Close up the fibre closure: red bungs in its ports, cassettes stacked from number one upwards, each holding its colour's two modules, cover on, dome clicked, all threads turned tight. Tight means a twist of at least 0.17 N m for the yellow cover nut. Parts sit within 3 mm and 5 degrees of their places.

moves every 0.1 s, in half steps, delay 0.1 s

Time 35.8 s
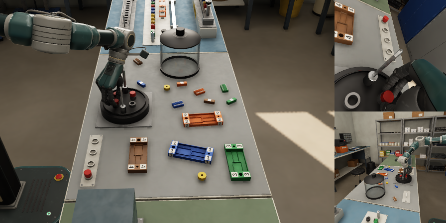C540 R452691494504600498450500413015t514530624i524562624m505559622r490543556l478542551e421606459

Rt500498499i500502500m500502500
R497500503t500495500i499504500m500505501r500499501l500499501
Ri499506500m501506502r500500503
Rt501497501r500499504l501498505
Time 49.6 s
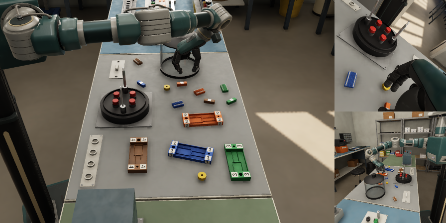C540 R517676523501600498400501499035t515522624i524572625m506572625r490540566l479539560e488607472

R490500489500524500500
R486498476503544499500
R483498468503560499500
R479498464502568501500
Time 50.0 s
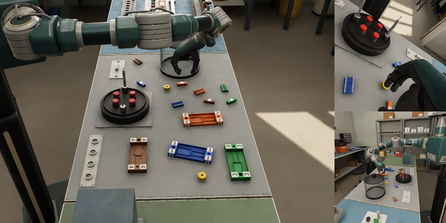C540 R516676520502600498402502522035t515522624i524572625m506572625r490540566l479539560e488606464

R478500466502572501500
R479514464502574501500
R479530464502574501500
R479556464502572501500
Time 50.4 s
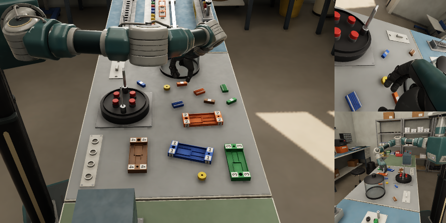C540 R512678512500600499427501568035t515522624i524572625m506572625r490540566l479539560e485604441

R481574470503566499500
R485568476501552498500
R489546484500534500500
R494522495500516500500
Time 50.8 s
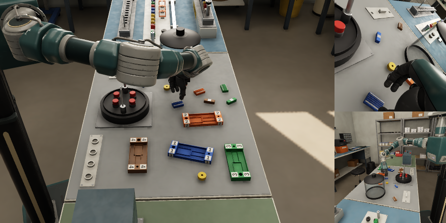C540 R508692506500600499462500592035t515522624i524572625m506572625r490540566l479539560e480607425

hold
hold
hold
R498506499
R498514499t500503500i500497500m500497500
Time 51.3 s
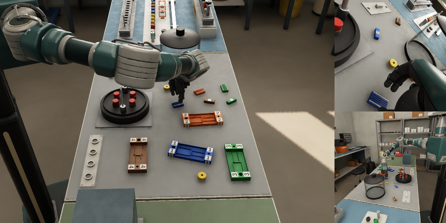C540 R508694505500600500466500594035t515522624i524572625m506572625r490540566l479539560e479608424

R497528501t500505500i500495500m500495500
R497536501t500505500i500495500m500495500e506516511
R497532501t500505500i500495500m500495500
R497520501501500498500t500504500i500495500m500495500
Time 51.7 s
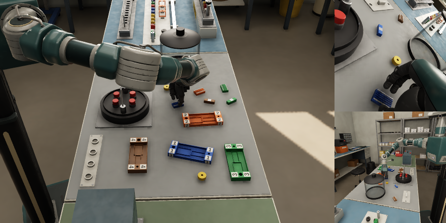C540 R508699505500600500465500594026t515526624i524567625m506567625r490540566l479539560e480611425

R497508501t500504500i500495500m500495500
R497502501t500501500i500499500m500499500
Rt501508498i499497499m500497498r500500499l500500499
Rt501515496i499494498m500494497r500500497l501500497
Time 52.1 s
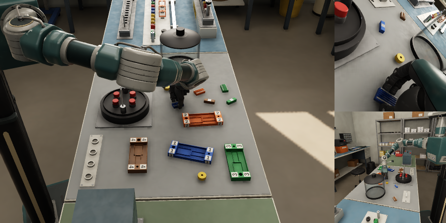C540 R508702505500600500465500594022t515528625i524564626m506564626r490540566l479539560e480612426

R497498501t502518494i498492497m499492496
R497486501r500500497l501501497
R497470497t502517495i499491498m499491497r500500497l501500498
R497450481500506500500t501517495l500500498
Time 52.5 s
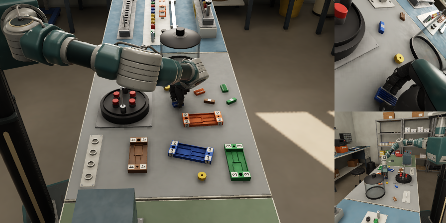C540 R508700505500600500466500594019t515530624i523564625m506563625r490540562l479540556e480611426

R499444458500512500500r500500497l500500498
R501458424500522500500
R503482396500532500500r500501497l500501498
R502494383500536500500e428512406
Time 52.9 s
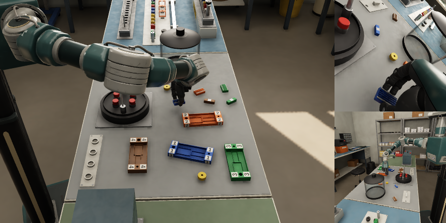C540 R509691493500600500477500597019t515529624i524563626m506563625r490540559l479540554e475606416

R502498378499536502500
R503500376499538502500i498491497r500501498l500501498
R504502379500538500500
R504506383498536499500
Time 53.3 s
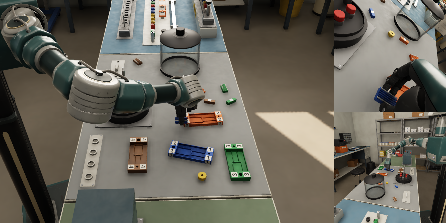C540 R510691467500600501504499600019t515529624i524563626m506563625r490541557l478541552e458608397

R502512392498532499500m500492497r499502499
R502520418500524500500
R501526448500516500500
R501518478
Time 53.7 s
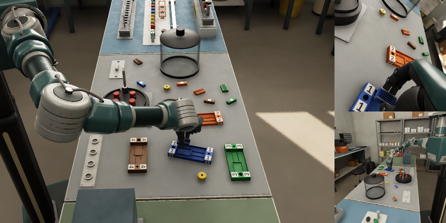C540 R511695446500600501526499597019t515529624i523563626m506563625r490543556l478541551e443612387

R500506496498502499500
R497498503
hold
hold
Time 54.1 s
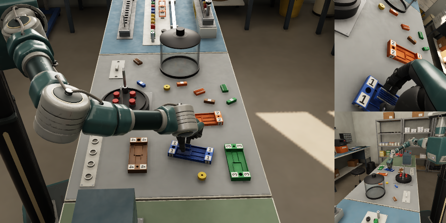C540 R511696445500600500527500596019t515529624i523563626m506563625r490543556l478541551e443612386

R497508503500498500500
R497518503
R497522503
R497520501
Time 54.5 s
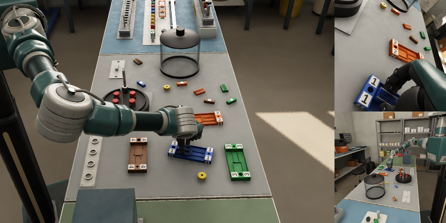C540 R511699445500600500526500597019t515529624i523563626m506563625r490543556l478541551e444612387

R497512501500500500500
hold
hold
Rt501513497i499494498m500494498
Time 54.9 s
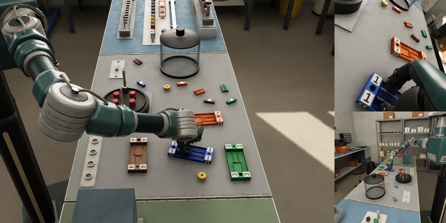C540 R511701445500600500526500597019t515529624i523563625m506563625r490543556l478541551e446612388

Rt500504499i500498499m500498499
Rt500499500i500501500m500501500
Rt500499500i500501500m500502500
Rt500499499i500502500m500503500
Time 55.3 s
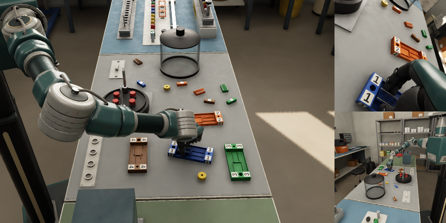C540 R511701445500600500526500597022t515527624i523564625m506563625r490543556l478541551e446612388

Rt500498500i500503500
Rm500503501
Rt500497500m500504501
R497496503
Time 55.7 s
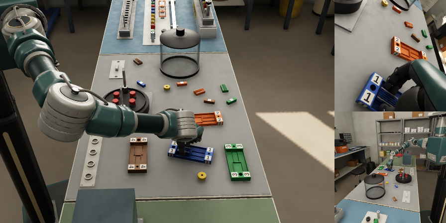C540 R511701445500600500526500597023t515527624i523566625m506564624r490543556l478541551e446612388

R497484503m500505501
R497468503500498500500t500496501m500505502
R493448510500492500500t500498501i500502500m500502501r500499502l500499501
R488438521500484500500t500501500i500501500m500499500r500498504l500499504
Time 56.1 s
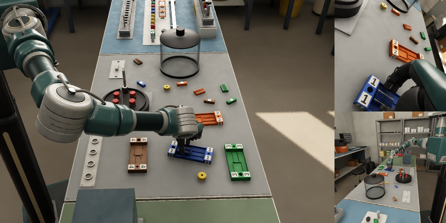C540 R511697445500600500525500597029t515524624i523567625m506569626r490543556l478541551e444612387

R480452546500466500500r501497505l500499503
R472474567500450500500r500499506l501499505
R466492581500438500500t500501500r500500504l501500503
R462496584500434500500r500500504l500500503
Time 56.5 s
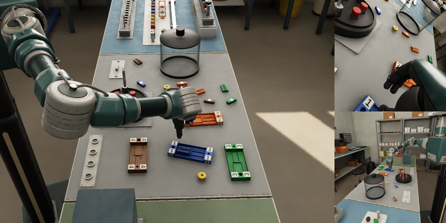C540 R507688456500600500497500600028t515525624i523568625m506568625r490540562l478540556e447611388

R462498586500432500500l500500502
R462498586500432500500r500500502
R461498588500432500500l501500501
R461500588500432500500r500500501l501500501e570492575
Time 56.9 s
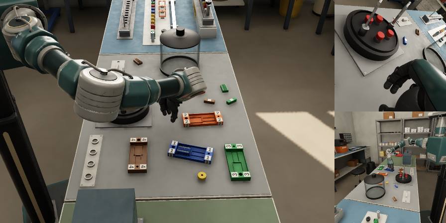C540 R499688474500600500449500586027t515526624i523568625m506568625r490540565l478540558e461610399

R462498586500432500500e567492580
R462498586500434500500l500499501e565498590
R462500586500434500500e560502597
R462498586500432500500e555504603
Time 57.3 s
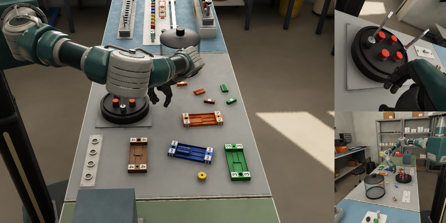C540 R491688494500600500411500546027t515526624i523568625m506568625r490540566l479539559e478608422

R462498586500432500500e547500611
R462498586500432500500
R462498586500434500500
R462496586500434500500
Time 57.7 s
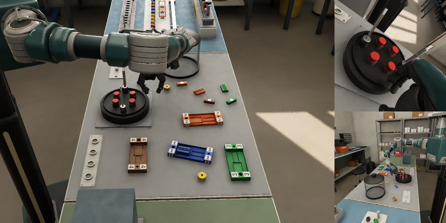C540 R484688510500600500400500504027t515526624i523568625m506568625r490540566l478539560e485608440

R462500586498432499500
R462500586500432500500
R463506582500436500500
R467512575501442498500
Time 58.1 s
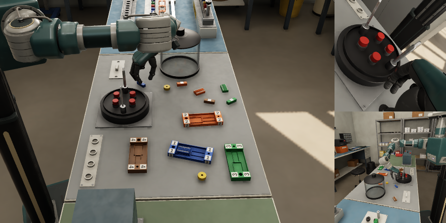C540 R476688528500600500410500456027t515526624i523568625m506568625r490540566l478539560e488610466

R475522557501456498500
R482524536500472500500
R491516516500486500500
R496506505
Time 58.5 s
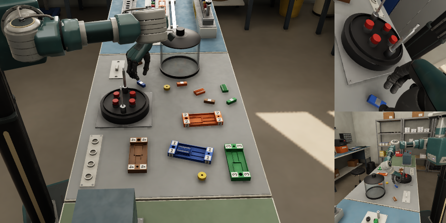C540 R472692538500600500427500432027t515526624i523568625m506568625r490540566l478539560e485613484

hold
hold
R500508500
R501516498501500498500t500502500i500497500m500497500
